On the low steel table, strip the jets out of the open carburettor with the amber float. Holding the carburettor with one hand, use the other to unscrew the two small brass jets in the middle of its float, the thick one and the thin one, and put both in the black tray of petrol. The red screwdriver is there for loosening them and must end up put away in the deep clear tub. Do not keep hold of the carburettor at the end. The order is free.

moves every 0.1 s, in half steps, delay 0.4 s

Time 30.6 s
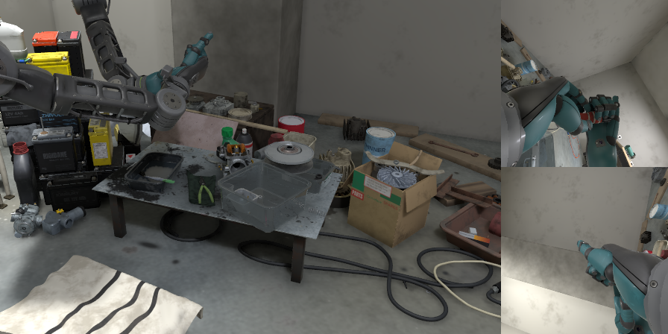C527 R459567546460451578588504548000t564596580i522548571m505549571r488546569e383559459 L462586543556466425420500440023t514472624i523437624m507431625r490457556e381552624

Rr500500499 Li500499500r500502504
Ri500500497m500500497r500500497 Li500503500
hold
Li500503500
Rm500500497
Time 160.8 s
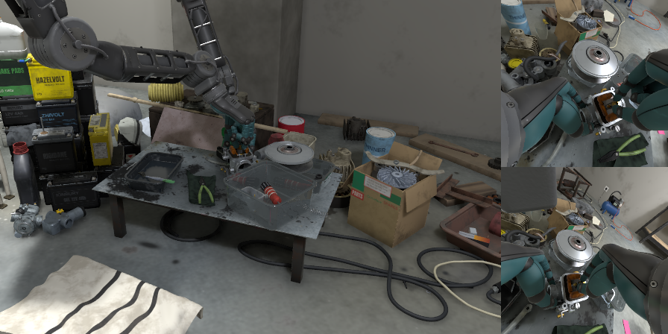C527 R495631536501600500595499469000t515538624i516556626m507544573r490540565e411553480 L492644549475566429412454489018t515476624i515430625m507457569r490459561e445525608

Rt501514494i502485494
Rt502515494i503485494m500500497r500500497
Rm500500497r500500497
Rt502514495m500500497
R499500502m500500497r500500497
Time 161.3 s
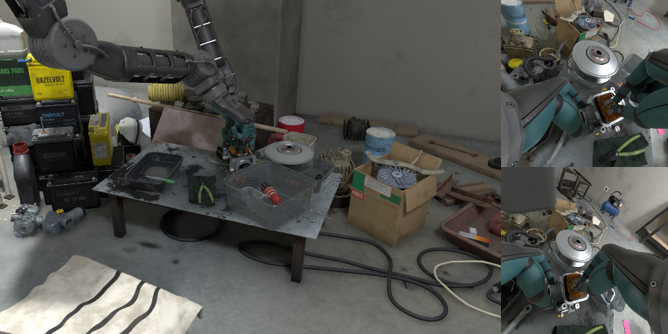C527 R495631536501600500595499469000t515539624i516554626m507544572r490541563e411553480 L492644549475566429412454489018t515476624i515430625m507457569r490459561e445525608

R501500503500496500500e508500493
R501500503500470500500m500500497r500501497e520502454
R501500503500438500500
R499504497497420501500t503514495m500500497r500501498e522498415 L501500498
R496502498499416502500t503509497r500501498
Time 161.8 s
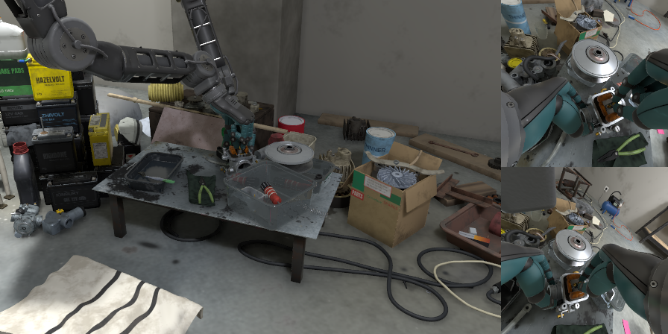C527 R494631536501600500595499470000t515539624i518554626m507544567r490541559e411553479 L492644549475566429412454489018t515476624i515430625m507457569r490459561e445525608

R498500499500416500500t503505499i500493498m500501498
R499500502500418500500t503502500i499496499r500501499
R499500502500422500500i499495498m500501500r500501501
R498502504501428503500t503505498i500494497
R500502500501446503500t503507498i501492497
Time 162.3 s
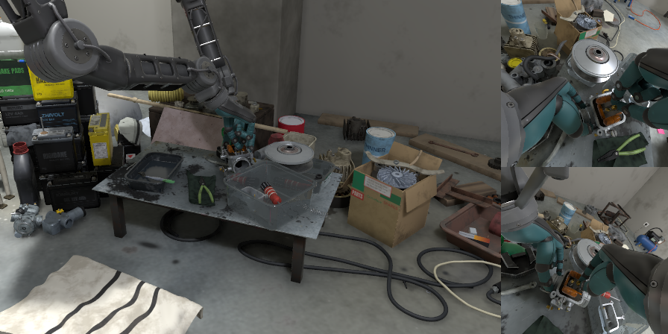C527 R494631536501600499593499536000t513542623i518551625m507544564r490542556e419552460 L492644549475566429412454489017t514476624i515431625m507457569r490459561e445525608

R500500500502474501500t503506498i501494498m500500499r500500499
Rt504507498i502492497
Rt504508497i502491496
Rt504510497i502489496
R498502499t504508497i501492496m500500501r500500501
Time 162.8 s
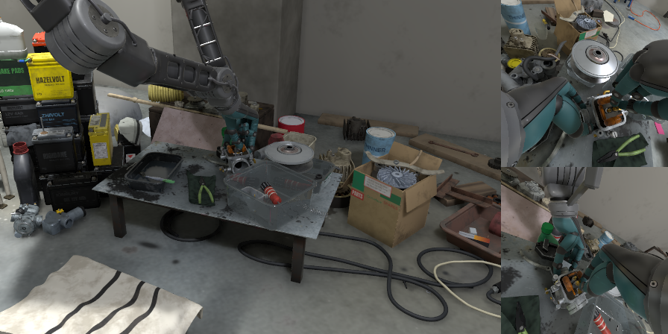C527 R495631536502600500562499578000t512541623i517551625m507545563r490543557e432543451 L492644549475566429412454489017t514476624i515431625m507457569r490459561e445525608

Rt503501499i500499498m500499505r500498504
Rt503494501i499507500m500498508r500497507
Rt502492502i498510501m500500506r500499506
Rm499500506r500499506
Ri498507501m499500505r500500504
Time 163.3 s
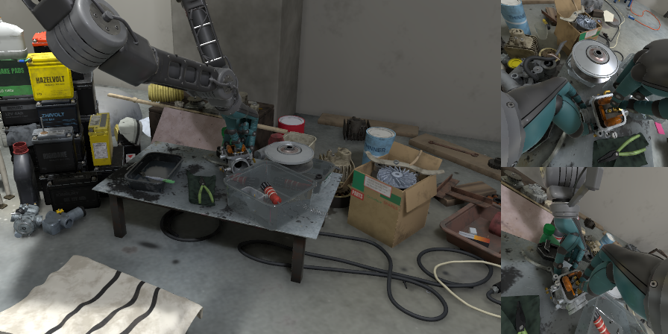C527 R495631536501600501562499578000t512542623i518551625m507545564r490543557e432543451 L492644549475566429412454489017t514476624i515431625m507457569r490459561e445525608

R499494502i498506501
R499482502
R500476500500504500500i499504501
R503484499500512500500i500499500
R499492502499520502500
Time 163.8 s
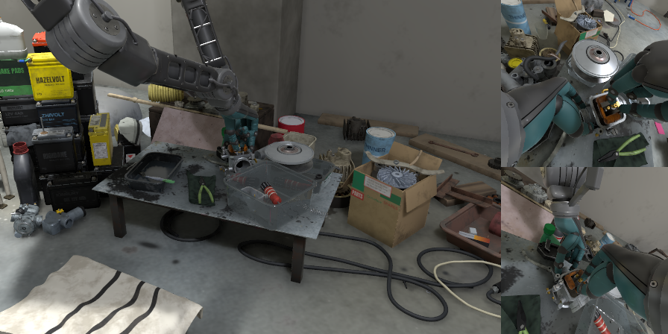C527 R494631536501600501562499578003t514534625i516560625m506543574r490540565e432543451 L492644549475566429412454489017t515476624i515431625m507457569r490459561e445525608

R497494505500528500500
R498494504500532500500i500499500
R499496502500534500500
R500496500500534500500 Lt498496500m500500499
R500494500500534500500
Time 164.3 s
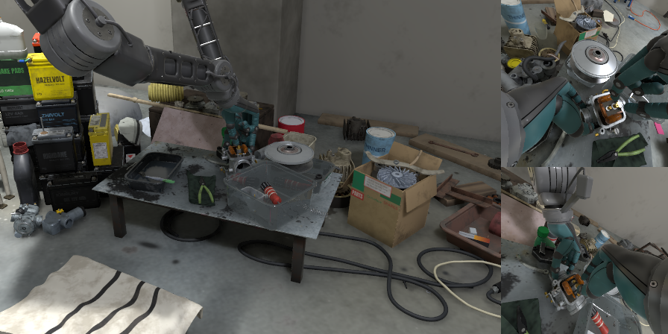C527 R495627536500600500572500569004t515534625i515561626m506543575r490540566e428545450 L492644549475566429412454489017t516476624i515431625m507457569r490459561e445525608

R500494500500534500500
R499494502500534500500
R499496502500530500500
R499498502500522500500
R500498500498514499500
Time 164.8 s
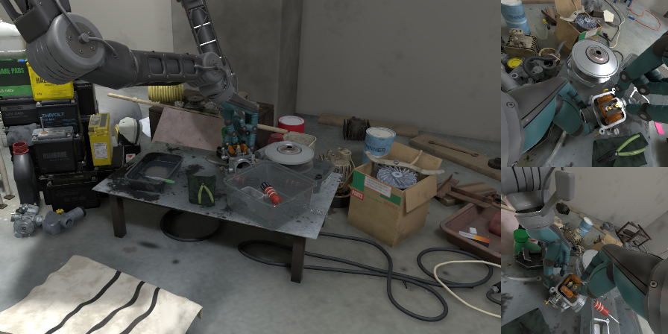C527 R495625536500600500590500543003t515534625i515560626m506543574r490540566e420551455 L492644549475566429412454489017t515476625i515431625m507457568r490459561e445525608

hold
hold
hold
Rt501498500i500502500
Rt500489501i499513502
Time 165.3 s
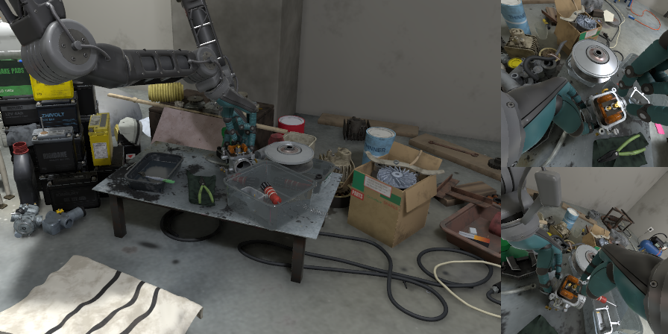C527 R494625536500600500596500527003t515534625i515560626m506543574r490540566e417553459 L492644549475566429412454489017t515476625i515431625m507457568r490459561e445525608

Rt500473502i499530502
Rt500463499i499536499
Rt501466497i501532496
Rt501478496i501518496
Rt500489498
hold
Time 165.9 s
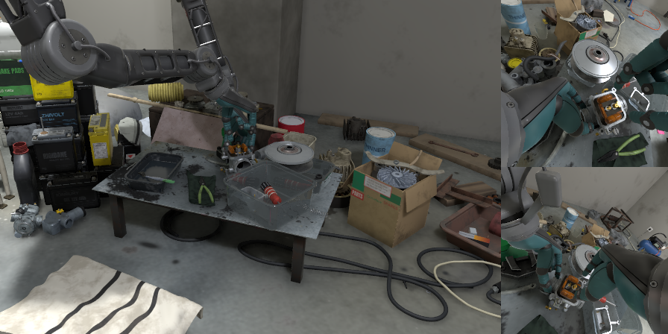C527 R494625536500600500596500527041t515510627i515587628m506544575r490540566e417553459 L492644549475566429412454489017t515476625i515431625m507457568r490459561e445525608

hold
Rt500513502i500489502
Rt500514502
Rt500514501i499487500
Ri499489493
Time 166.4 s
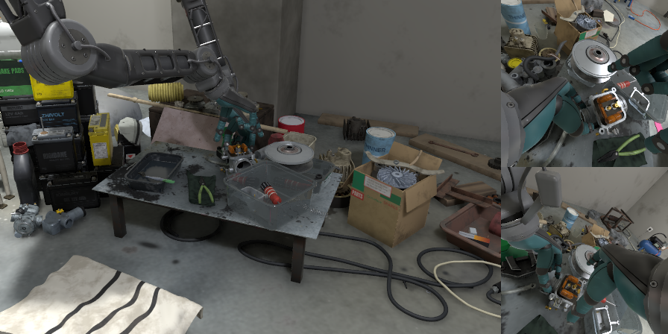C527 R494625536500600500596500527072t515487623i515605624m506543575r490540566e417553459 L492644549475566429412454489017t515476625i515431625m507457568r490459561e445525608

Ri500489489
Ri501489483
Rt500499497i502490488
Rt500504493i501490493
Rt501510486i501490499
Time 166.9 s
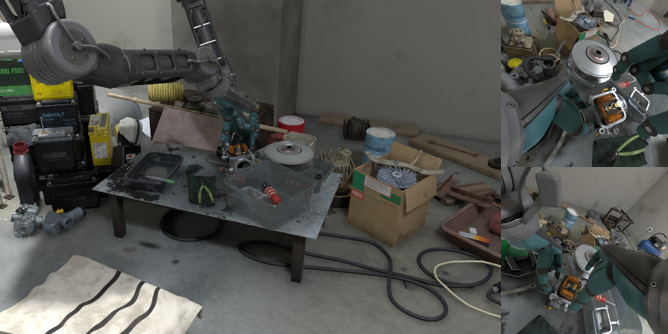C527 R494625536500600500596500527044t515505626i515584620m506543575r490540566e417553459 L492644549475566429412454489017t515476625i515431625m507457568r490459561e445525608

Rt500511484i501488500
Rt500510488i501489500
Rt501509494i501495500
Rt501510498i500496500
Rt501511499i500498500
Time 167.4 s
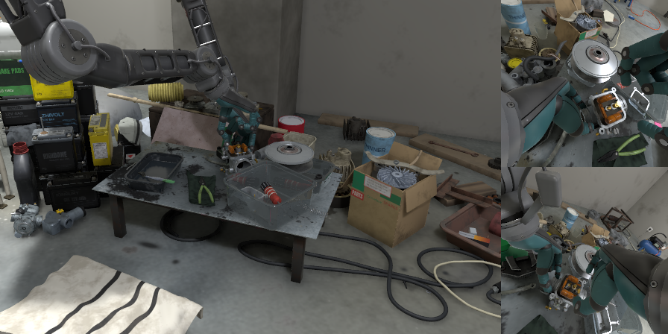C527 R494625536500600500596500527027t516514612i517568608m506543574r490540566e417553459 L492644549475566429412454489017t515476625i515431625m507457568r490459561e445525608

Rt501510500
Rt500500499i500497499
Rt500499499i501495498m500500498r500500499
Rt500501500i500500499m501500500r500500501
Ri500501500m500500501
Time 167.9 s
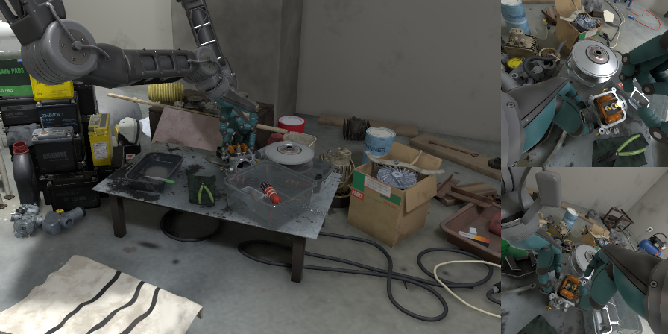C527 R494625536500600500596500527009t517529607i518561608m506543574r490540566e417553459 L492644549475566429412454489017t515476625i515431625m507457568r490459561e445525608

Rt501504501r500500501
Rt500501499i500499500
Rt501503498i501496498m500500498r500500498
Rt500501499i500499500m500501500r500500499
Rt500504499i500498499m500501499r500500499
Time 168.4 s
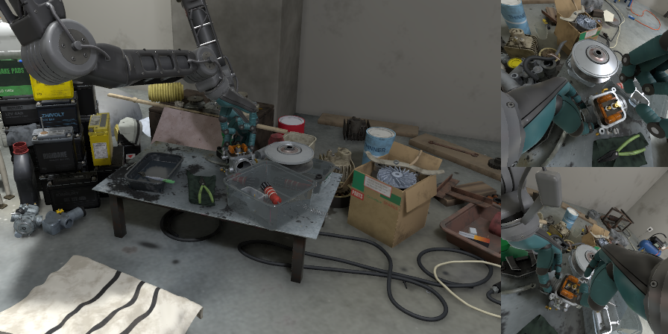C527 R494625536500600500596500527006t517531607i518560608m506543574r490540566e417553459 L492644549475566429412454489017t515476625i515431625m507457568r490459561e445525608

Rt500500501i499503501m500500501r500500501
Rt500500501
Rm500500501
hold
hold
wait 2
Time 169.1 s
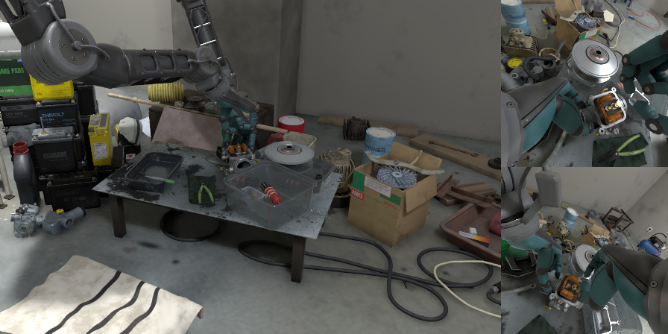C527 R494625536500600500596500527004t518533606i518561607m506543574r490540566e417553459 L492644549475566429412454489017t515476625i515431625m507457568r490459561e445525608

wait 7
R499500502
R498500504
Re507496499
hold
hold
R501506498502510501500
R499510497502520501500
R498514499500530500500 L500500500
R497516501500536500500
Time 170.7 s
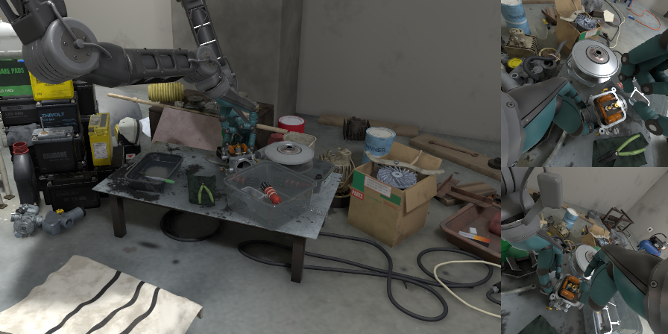C527 R494625536500600500596500527004t518533606i518561608m506544574r490540566e418552459 L492644549475566429412454489017t515476625i515431625m507457568r490459561e445525608

R498518499500538500500
R499520497500540500500 L500500500
R502518496500540500500
R499516497500536500500
R498514499500530500500e512494526
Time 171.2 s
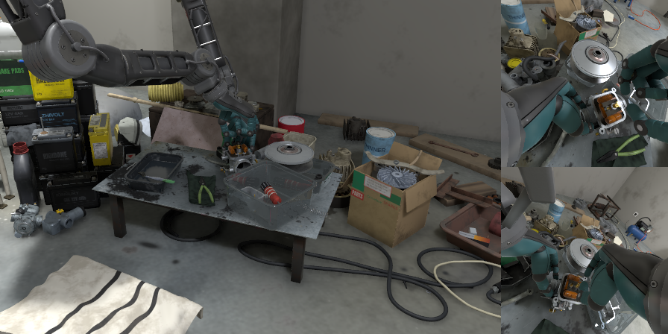C527 R494628536500600501600500500004t518533606i518561608m506544574r490541566e414554467 L492644549475566429412454489017t515476625i515431625m507457568r490459561e445525608

R498510499500522500500e521490512 L498502499
R503504499498512499500e515494505
R500502500
hold
hold
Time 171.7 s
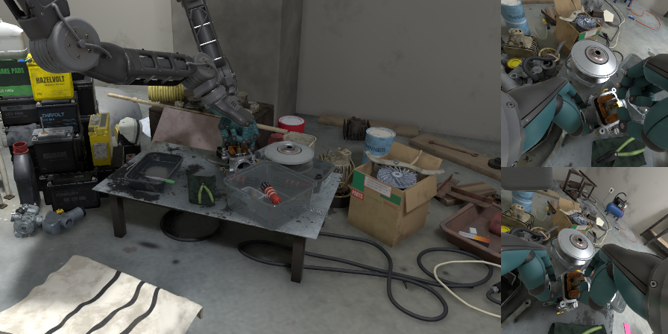C527 R494632535500600501595501470004t518533606i518561608m506544574r490540566e415553475 L492644548475566429412454489017t515476625i515431625m507457568r490459561e445525607

L499500502
R500500500
hold
hold
R499500502500492500500
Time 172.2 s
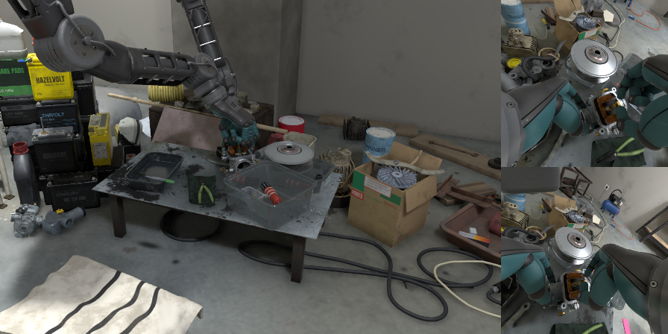C527 R494633535500600500595500468004t518533606i518561608m506544574r490540566e416553476 L492644548475566429412454489017t515476625i515431625m507457568r490459561e445525608

R499500502500482500500
R500500500500474500500
R500500500500468500500
R499500502502466501500
R502500501500464500500
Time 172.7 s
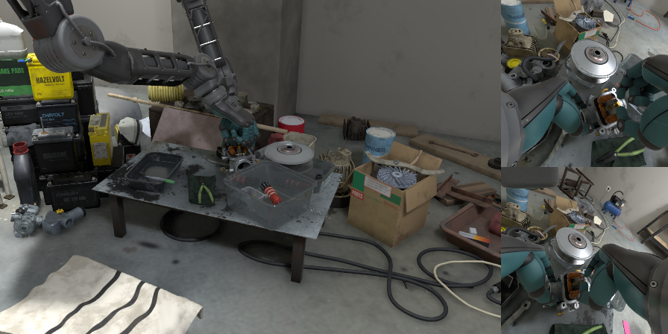C527 R494632535500600500597500474004t518533606i518561608m506544574r490540566e416553474 L492644548475566429412454489017t515476625i515431625m507457568r490459561e445525608

R502500501500464500500
R501500503500464500500
R499500502502466501500e519490467
R500500500502468501500
R502500501500472500500
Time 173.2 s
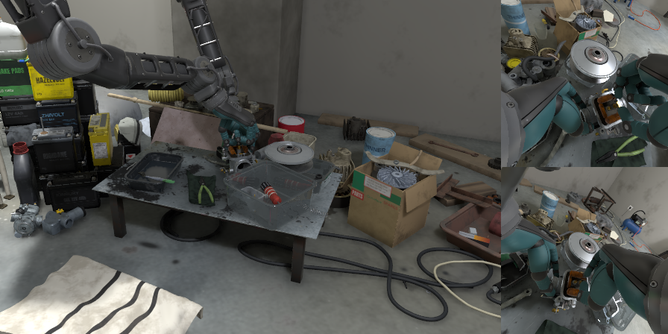C527 R495633535500600500600500505004t518533606i518561608m506544574r490540566e417553466 L492644548475566429412454489017t515476625i515431625m507457568r490459561e445525608

R499500502500480500500
R499500502500490500500
hold
hold
hold
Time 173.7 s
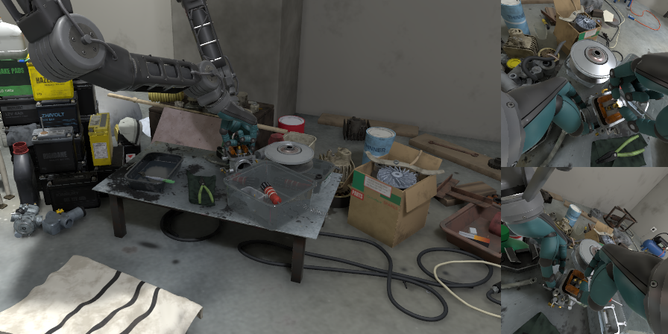C527 R495632535500600500595500532004t518533606i518561608m506544574r490540566e421551459 L492644548475566429412454489017t515476625i515431625m507457568r490459561e445525607

R499500502500492500500
R499500502500482500500
R500500500500472500500
R500498500500468500500
R500500500500466500500
R498500504502464501500
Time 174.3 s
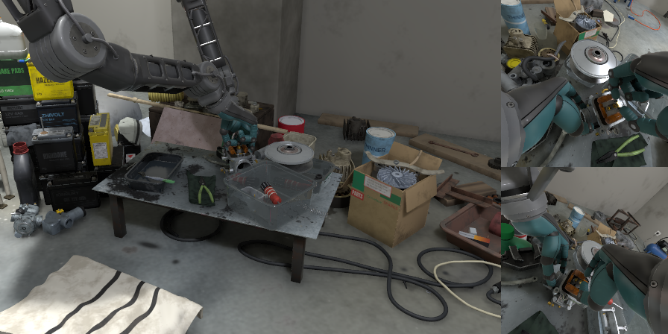C527 R495633535500600500593500537004t518533606i518561608m506544574r490540566e422550457 L492644548475566429412454489017t515476625i515431625m507457568r490459561e445525607

R498500504501464503500
R499498502499464502500
R500500500500464500500
R499500502500466500500
R499500502500472500500
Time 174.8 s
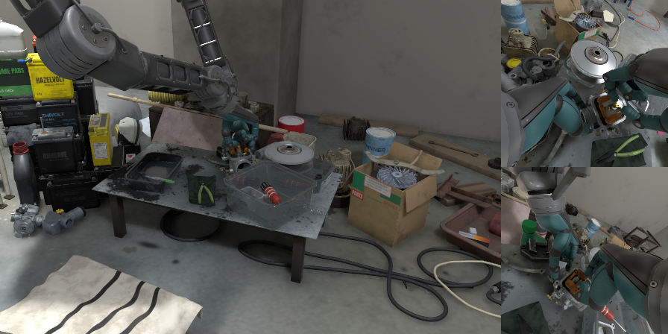C527 R495632536500600500577500563004t518533606i518561608m506544574r490540566e430545452 L492644548475566429412454489017t515476625i515431625m507457568r490459561e445525607

R499500502502480501500
Re518484500
hold
hold
hold
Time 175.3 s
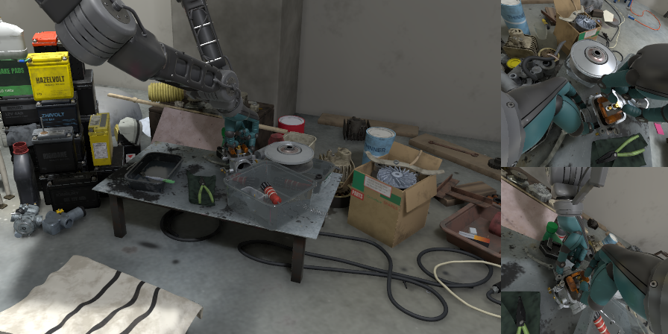C527 R495632536500600500556500583004t518533606i518561608m506544574r490540566e438538451 L492644548475566429412454489017t515476625i515431625m507457568r490459561e445525607

R497502501500514500500
R497502501498528499500
R496502500497534501500
R497500501500536500500
R500500500501536498500
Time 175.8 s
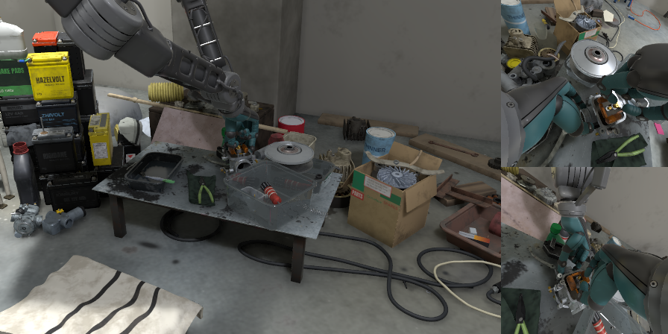C527 R495632536500600500555500584004t518533606i518561608m506544574r490540566e438538451 L492644548475566429412454489017t515476625i515431625m507457568r490459561e445525607

R499500502501536498500
R499502502500536500500
R497502501500536500500
R499500502498536499500
R498500499498536499500
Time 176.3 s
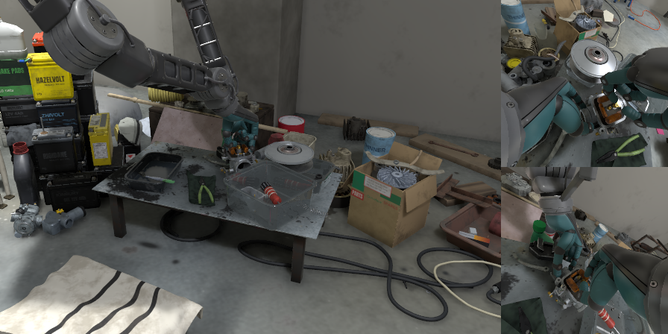C527 R494632535500600500578500562004t518533606i518561608m506544574r490540566e428546453 L492644548475566429412454489017t515476625i515431625m507457568r490459561e445525607

R497500501500536500500e480512523
R499500502501536498500
R499500502501536498500
R497502501500536500500
R497500501500534500500
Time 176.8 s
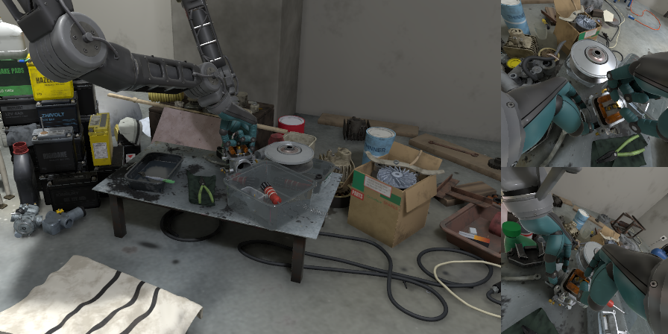C527 R494633535499600500594501533004t518533606i518561608m506544574r490540566e420551459 L492644548475566429412454489017t515476625i515431625m507457568r490459561e445525607

R498500504498534499500
R499500502498536499500
R499500502500536500500
R497500501500536500500e502496532
R496502503500532500500
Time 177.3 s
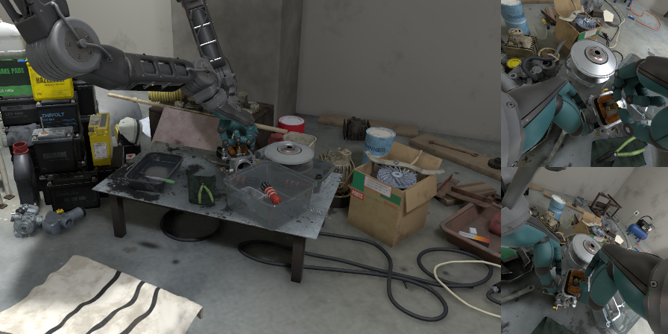C527 R494633535500600501600500501004t518533606i518561608m506544574r490540566e416553468 L492644548475566429412454489017t515476625i515431625m507457568r490459561e445525607

R499502502500520500500e514492516
R500506500
hold
hold
hold
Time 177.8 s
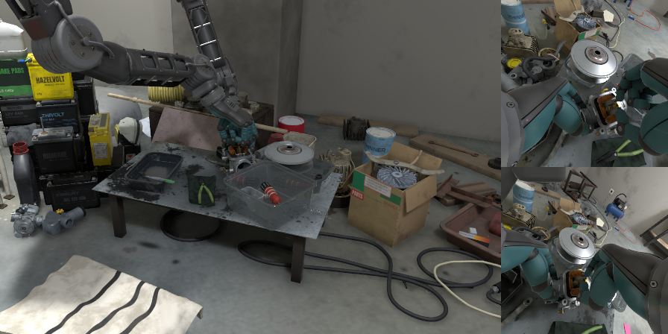C527 R493633535500600500595500470004t518533606i518561608m506544574r490540566e416552475 L492644548475566429412454489017t515476625i515431625m507457568r490459561e445525607

hold
hold
hold
Rt500505500i501495500
hold
